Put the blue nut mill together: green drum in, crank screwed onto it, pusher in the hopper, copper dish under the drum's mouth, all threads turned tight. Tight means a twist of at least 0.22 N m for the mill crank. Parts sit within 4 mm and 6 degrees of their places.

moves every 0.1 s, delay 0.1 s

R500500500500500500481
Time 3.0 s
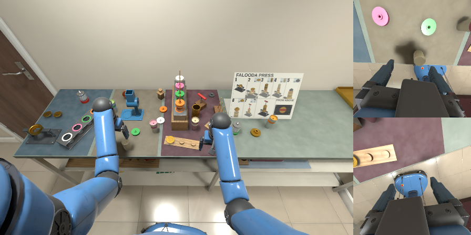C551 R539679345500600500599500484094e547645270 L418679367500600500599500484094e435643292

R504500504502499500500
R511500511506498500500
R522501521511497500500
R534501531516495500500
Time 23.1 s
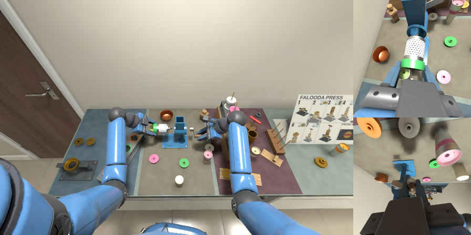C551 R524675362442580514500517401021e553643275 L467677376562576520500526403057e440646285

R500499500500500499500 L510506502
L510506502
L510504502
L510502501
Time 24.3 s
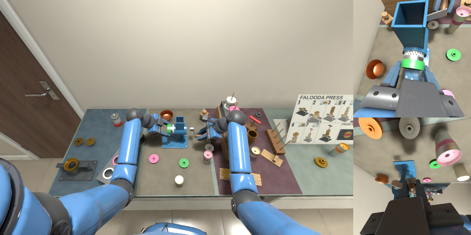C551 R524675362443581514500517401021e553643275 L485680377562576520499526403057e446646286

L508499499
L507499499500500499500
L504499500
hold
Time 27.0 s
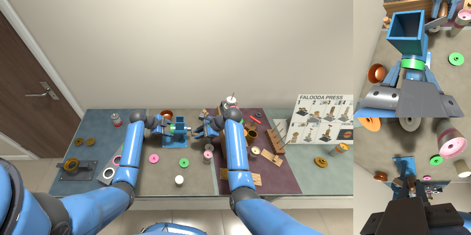C551 R520670365443581513501516401022e552642278 L489680378562575524501531405057e447647284

R498482547501500500508
R498499549
R499514546500501500500
R501525535
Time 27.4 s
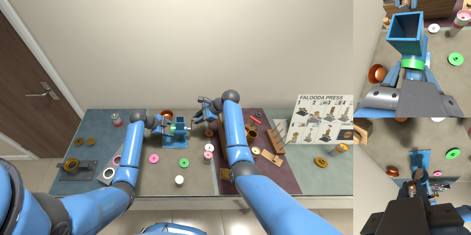C551 R520665384443581513501516401022e552630295 L490680377563574524500531405057e447647284

R501532526
R501539513
R501544502
R501545488
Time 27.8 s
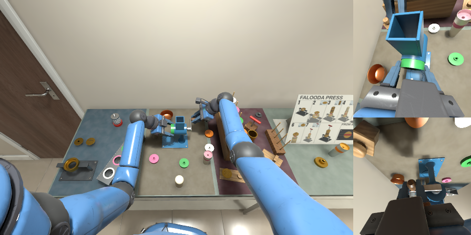C551 R520681393443581513501516401022e552617307 L490680377562574524500531405057e447647284

R501540475
R501530465
R500517459
R499504457
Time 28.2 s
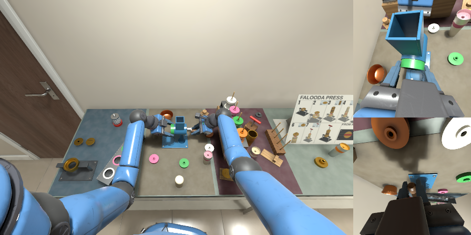C551 R520696381443581513500517401022e552627298 L490680377563575523499530405057e447647284

R498490456
R498477460
R499465468
R499457482
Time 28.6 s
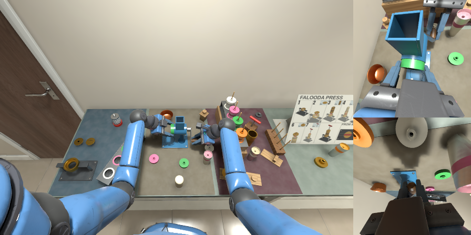C551 R520690363443581514500517401022e551642277 L490680377562575523499531405057e447647284

R500453497
R500454511
R500459525
R500469537
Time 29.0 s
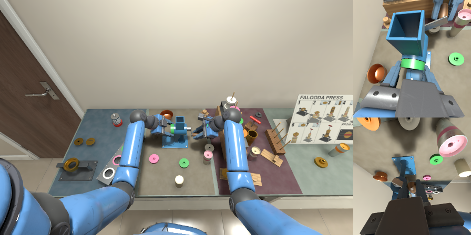C551 R520672362443581513500516401022e552642277 L490680377562575524500531405057e447647284

R500481546
R500496548
R501512545
R501524538
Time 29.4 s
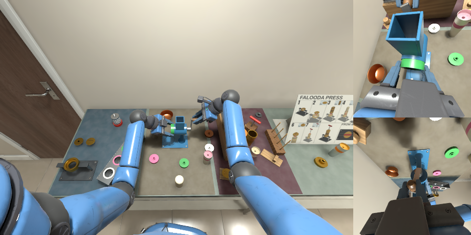C551 R520664381443581512501516401022e552630295 L490680377562574524500531405057e447647284

R501532527
R501537517
R501542504
R501544492
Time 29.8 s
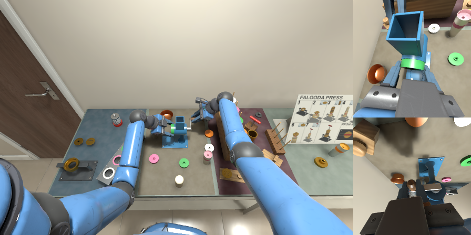C551 R520677393442581512501516401022e552617307 L490680377562574524500531405057e447647284

R501541478
R501534467
R500522458
R499508455
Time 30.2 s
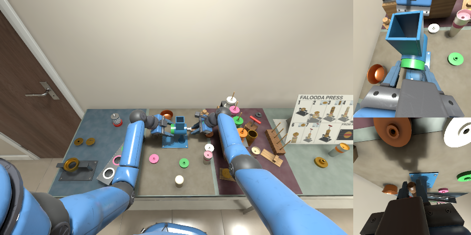C551 R520695382443581513501516401022e552625299 L490680377563574523499530405057e447647284

R498493455
R498479457
R498467467
R499458478
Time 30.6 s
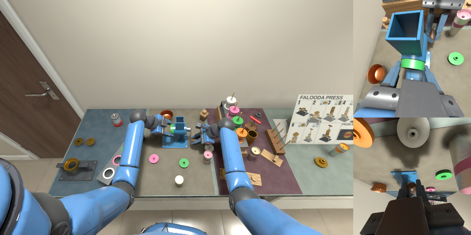C551 R519690364443581514500517401022e551642278 L490680377562575523499531405057e447647284

R499453494
R500453508
R500457523
R500465536
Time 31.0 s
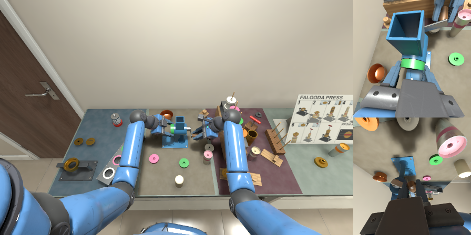C551 R519673362443581513500516401022e551643276 L490680377562575524500531405057e447647284

R500480545
R500494549
R500510546
R500522541
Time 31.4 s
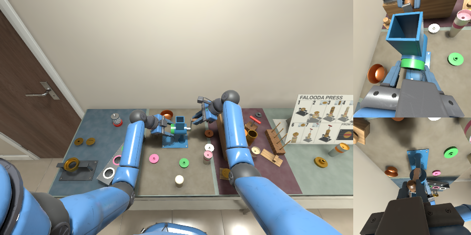C551 R520664383443581512501516401022e552631294 L490680377562574524500531405057e447647284

R501532529
R501537517
R501541505
R501543493
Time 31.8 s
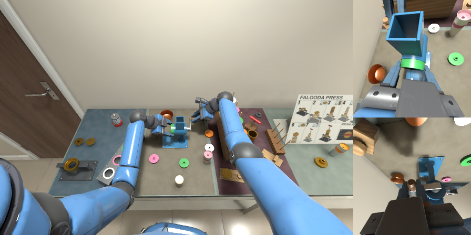C551 R519679393442581512501516401022e552618306 L490680377562574524500531405057e447647284

R501541481
R501535469
R500525460
R499509455
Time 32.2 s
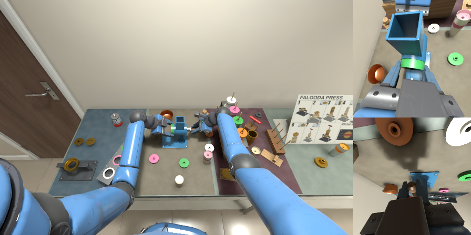C551 R520695383443581513500517401022e552625300 L490680377563574523499530405057e447647284

R499494454
R499478460
R500471469
R500481483
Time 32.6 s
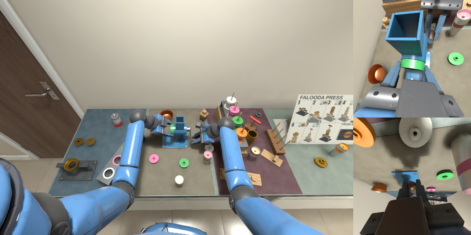C551 R519690365443581514500517401022e551641279 L490680377562575524499531405057e447647284

hold
hold
hold
R500499499500500500490 L500498501514499499500
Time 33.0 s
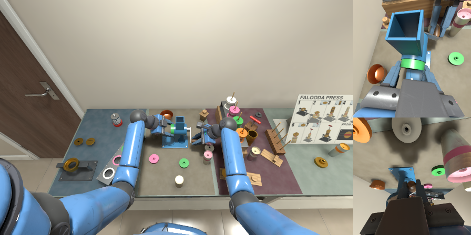C551 R519688362443581513500517401022e551643275 L490680377562575523499531405057e447647284

L500497502528499499500
L500497503534499500500
L500496503535500500500
L501496503535500500500
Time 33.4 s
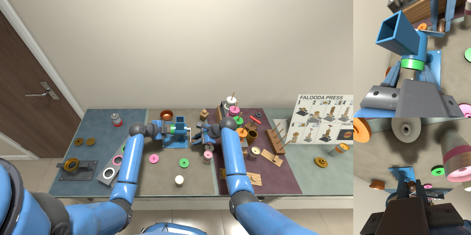C551 R519687363443581513501516401021e552643275 L490680378562559551500566425057e446651271

L501496502534500500500
L501496501530500500500
L500496500526500500500
L500496500523500501500
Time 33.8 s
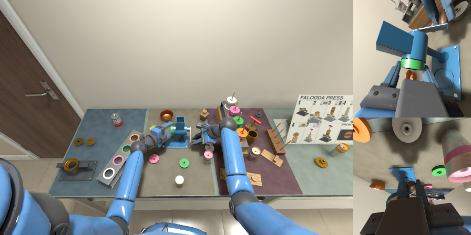C551 R520688362443581514500517401021e552643274 L490678379563529572501593463057e445653257

L500497500515499502500
hold
hold
hold
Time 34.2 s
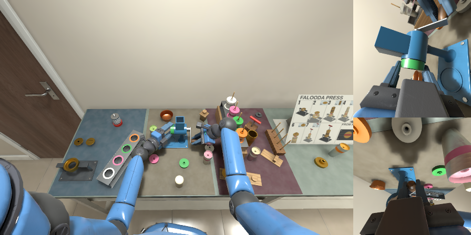C551 R519688363443581514500516401021e551643275 L490678379562517577500598478057e445653256

R501490495
R500483492
R500478493
R501476496
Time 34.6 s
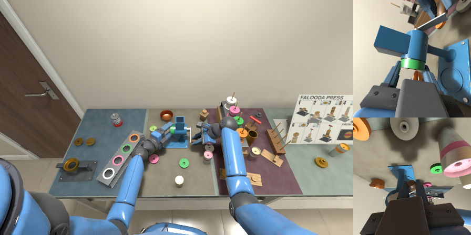C551 R519685361443581513500516401021e551644273 L490678379562517577500598478057e445653255

R501474499
R501477503
R500486503 L500499499502501501490
R500491504 L500498500502501501490
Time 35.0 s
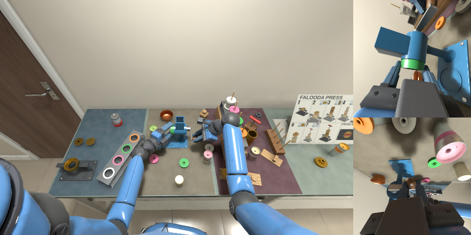C551 R519677361443581512501515401021e551643275 L490678379562517577500598478057e445653256

L500498500501501501490
hold
hold
hold
hold
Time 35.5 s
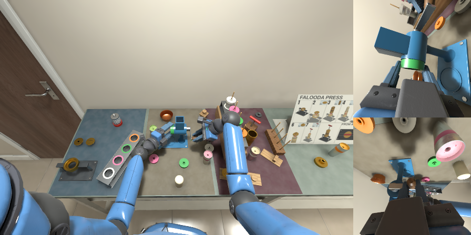C551 R519676361443581512501515401021e551643275 L490678379562518576500598478057e445653256

hold
R499487508
R499478513
R499475519
R499481522 L500500502502500500490
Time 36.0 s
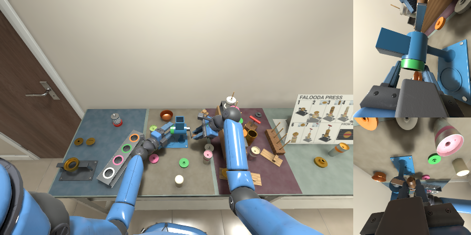C551 R519671363443582510502514401021e551642278 L489678379562517576500598478057e445653257

R499486521 L500499503502500500490
L500500504501500501490
hold
R499502512 L500501505501500500500
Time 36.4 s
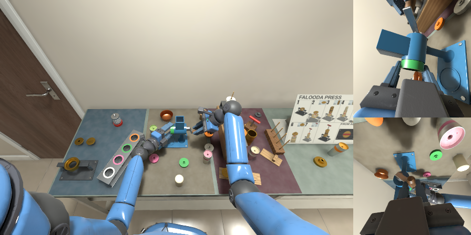C550 R519666366443582510502513401021e551639284 L490678380562517577499598479057e445653258

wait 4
L500502504500500500500
hold
hold
hold
L500502504
hold
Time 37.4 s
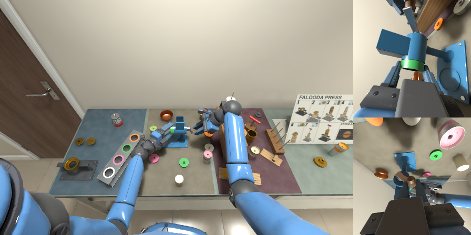C550 R519666366443581510502513401021e551639284 L490678380562517576500598478056e445653258

hold
hold
R499503512504501500507 L500502504500500500513
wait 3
L500503503
hold
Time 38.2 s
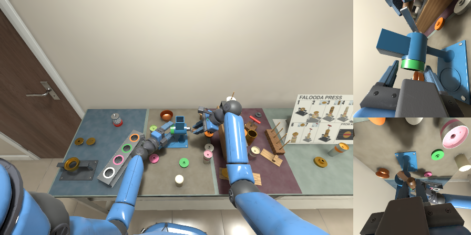C551 R519666367443581512501515401022e552639284 L490678380562517576500598478069e445653257

hold
hold
hold
hold
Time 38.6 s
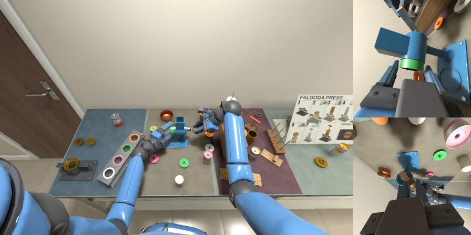C551 R519666368443581513501517401022e552639283 L490678379562517576500598478069e445653256

hold
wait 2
L500500502501500500500
hold
hold
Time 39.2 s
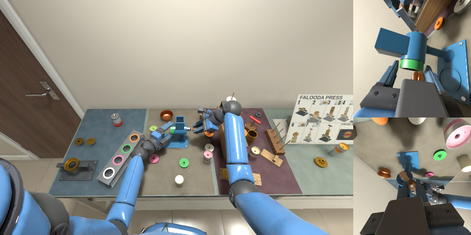C551 R519666368443581513501517401022e552639283 L490678379562517576500598478069e445653256

R500501505500500500508
R499495517500501500500
R499491532
R499497541
